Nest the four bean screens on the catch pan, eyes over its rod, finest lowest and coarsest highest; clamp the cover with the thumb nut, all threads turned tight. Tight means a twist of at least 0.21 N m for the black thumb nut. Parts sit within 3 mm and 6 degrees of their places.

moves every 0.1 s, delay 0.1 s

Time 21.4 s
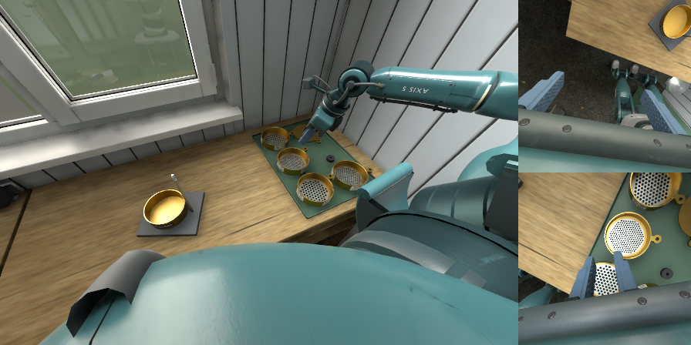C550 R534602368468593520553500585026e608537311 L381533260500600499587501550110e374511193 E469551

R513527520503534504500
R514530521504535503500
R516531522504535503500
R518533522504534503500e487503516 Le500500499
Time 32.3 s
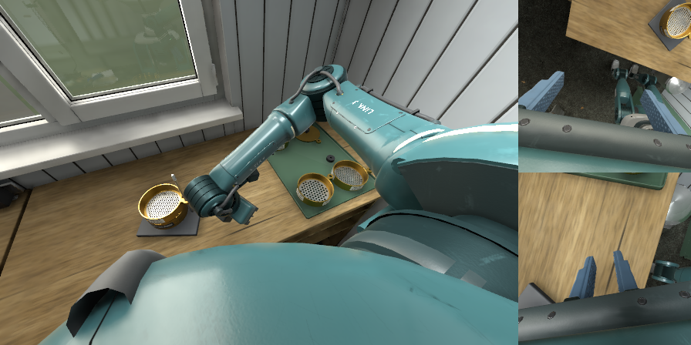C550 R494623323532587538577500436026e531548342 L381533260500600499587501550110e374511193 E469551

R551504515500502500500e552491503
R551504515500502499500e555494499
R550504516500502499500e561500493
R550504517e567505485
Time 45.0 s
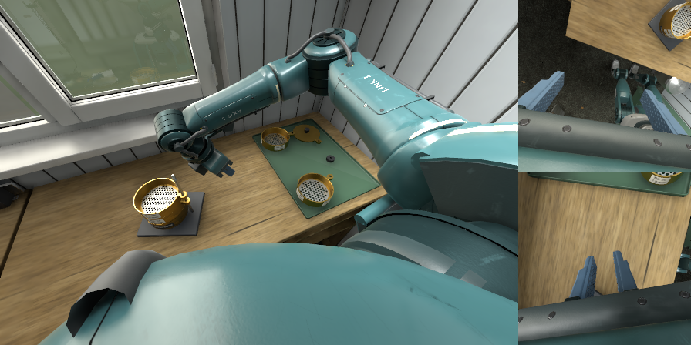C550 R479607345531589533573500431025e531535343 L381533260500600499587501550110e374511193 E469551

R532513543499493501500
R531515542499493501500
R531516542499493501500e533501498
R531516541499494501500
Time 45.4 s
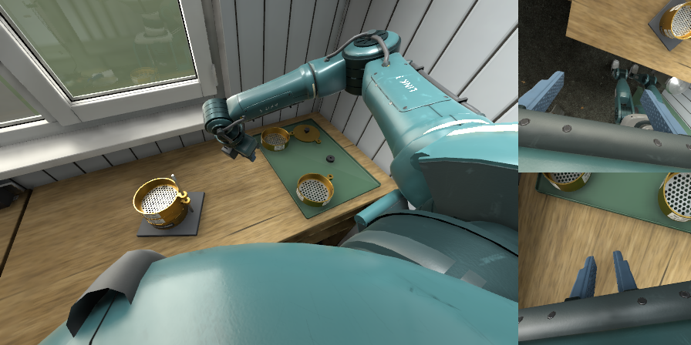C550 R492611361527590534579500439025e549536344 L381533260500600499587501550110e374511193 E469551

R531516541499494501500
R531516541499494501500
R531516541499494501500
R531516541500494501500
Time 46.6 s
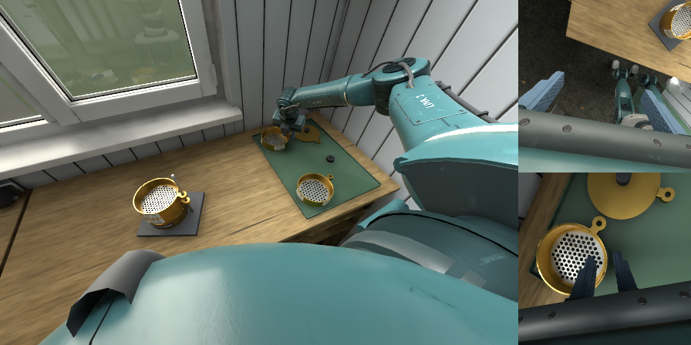C550 R532632411516593534591500458025e564545341 L381533260499600499587501550110e374511193 E469551

hold
hold
R501510501500499500500
R502519503
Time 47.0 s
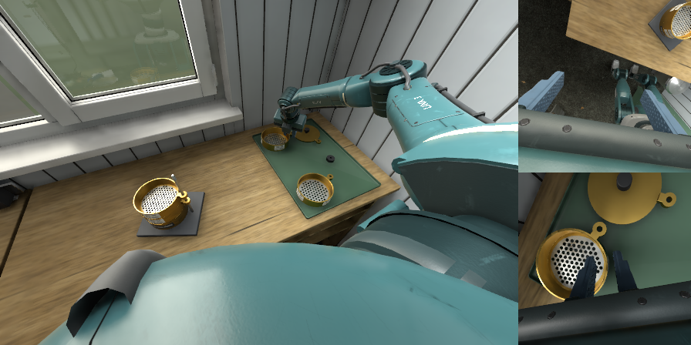C550 R533633412516593534591500458025e564546341 L381533260500600499587501550110e374511193 E469551

R501522502
R499519501
R500516500
R500512500
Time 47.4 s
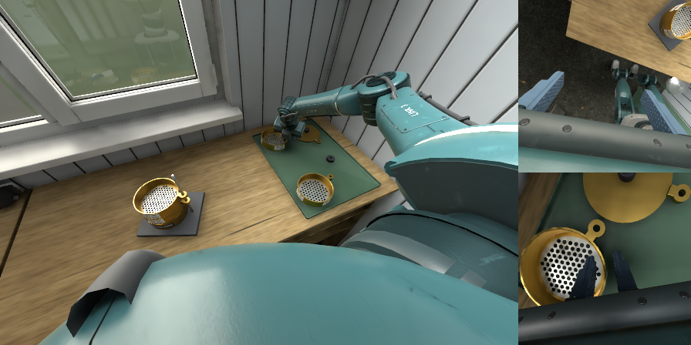C550 R533641413516593534591500459025e561551341 L381533260500600499587501550110e374511193 E469551

R500507500
hold
hold
R500500500500499500475
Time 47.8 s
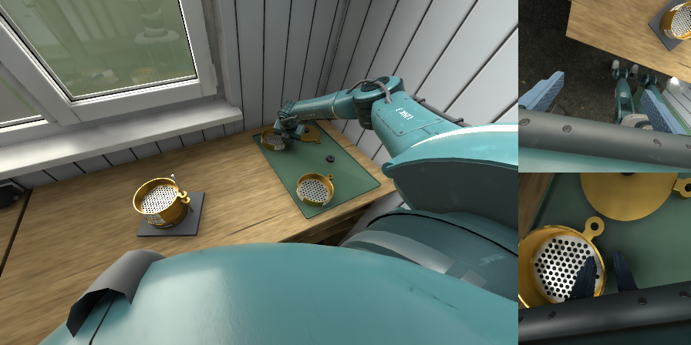C550 R533644413516593534591500459025e559553341 L381533260500600499587501550110e374511193 E469551

hold
hold
hold
hold
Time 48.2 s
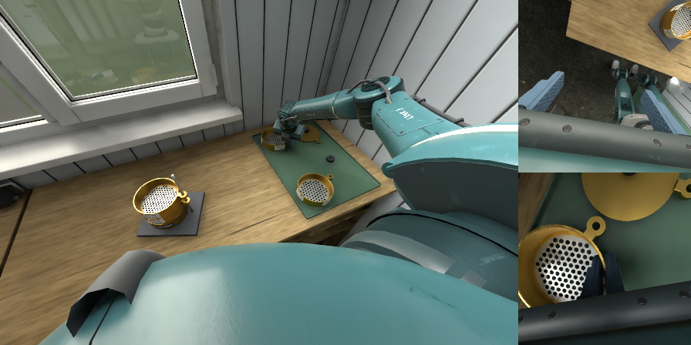C550 R533644413515593534591500459005e559553341 L381533260500600499587501550110e374511193 E469551

hold
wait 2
R493490495500501500500
R485481488
R472476481500501501500
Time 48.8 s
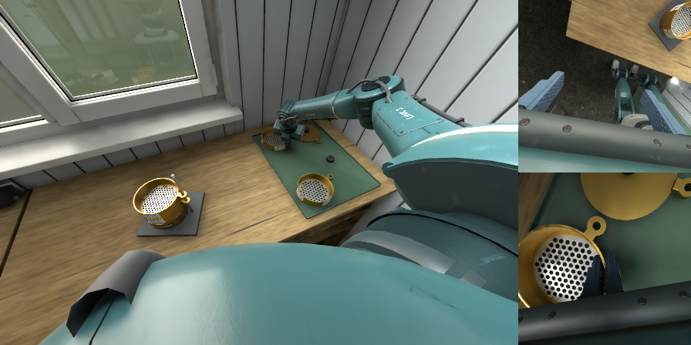C550 R532643412516593534591499459004e559552341 L381533260500600499587501550110e374511193 E469551

R464477474500502501500
R458478471500502500500
R458479470500503500500e487486504
R458479470e484485504
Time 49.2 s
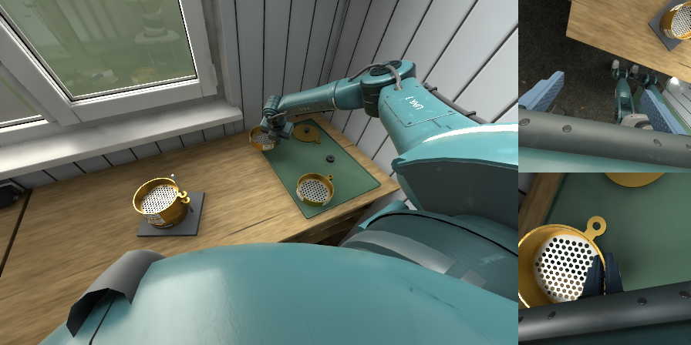C550 R518634402517593534590500457004e559546342 L381533260500600499587501550110e374511193 E469551

R459479470499503500500
R459479470499503500500
R459479470500503501500
R459479470500503501500
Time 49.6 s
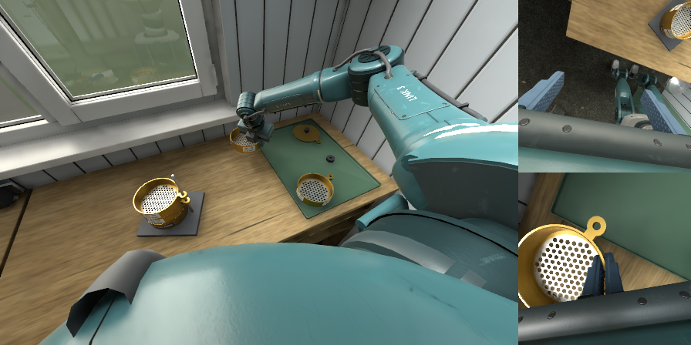C550 R502626391518593533588499453004e551541344 L381533260500600499587501550110e374511193 E469551

R459479470500503500500
R459479470500503500500
R459480470500503500500e467491498
R459480469500503500500e465492496
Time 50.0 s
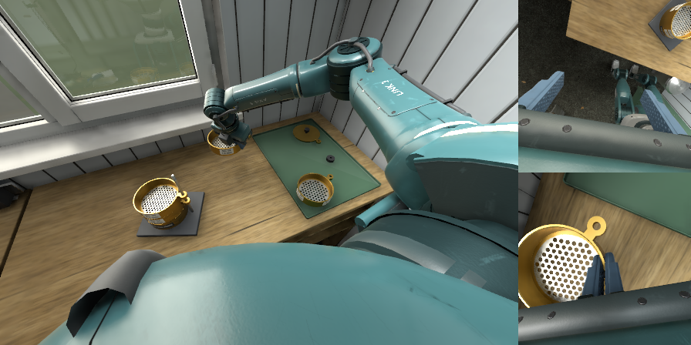C550 R482616377520593532586500449004e540538344 L381533260500600499587501550110e374511193 E469551

R459480470500503501500e465492494 Le501499499
R460481469500503501500e465494492
R460481467500503500500e463494489
R461482466500503500500e463495487
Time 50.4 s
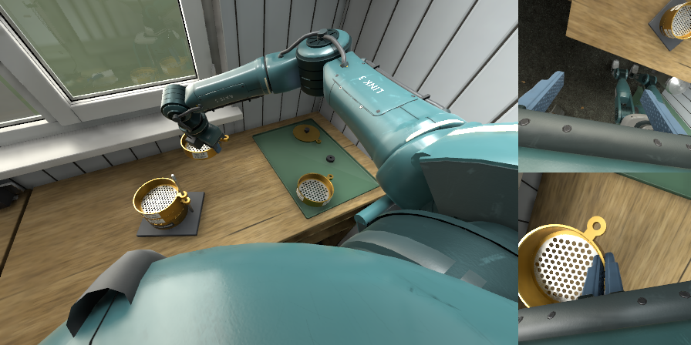C550 R464607364521593531583500445004e524535342 L381533260500600499587501550110e374510193 E469551

R461484465500503501500e464496485
R463486462500502501500e465495483
R466488459500502501500
R472492457500502500500
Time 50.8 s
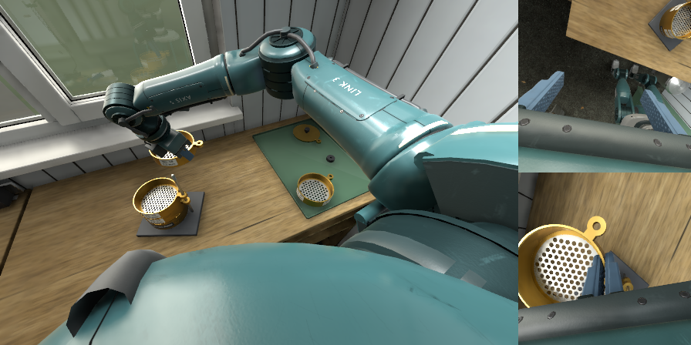C550 R447600349522593530581500441004e508532335 L381533260500600499587501550110e374510193 E469551

R477496457500502500500
R484500464
R492502475
R497502487
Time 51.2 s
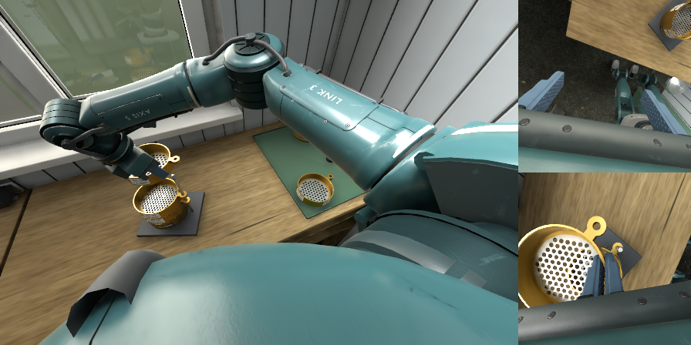C550 R437598332523593530579500439004e497532328 L381533260500600499587501550110e374510193 E469551

R499500496
hold
hold
R501500495
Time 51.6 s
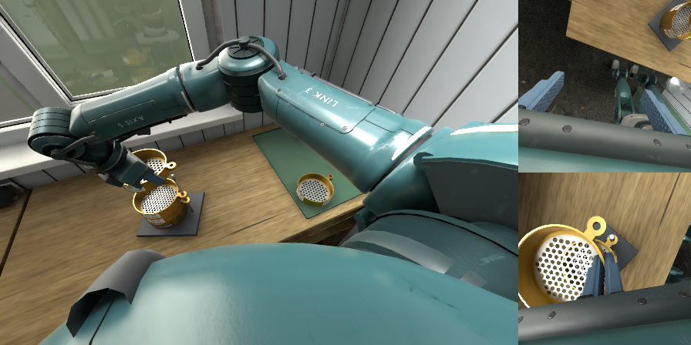C550 R436599328523593529579500439004e495533327 L381533260500600499587501550110e374510193 E469551

R501500490
R501500489
R501500491
R501500494
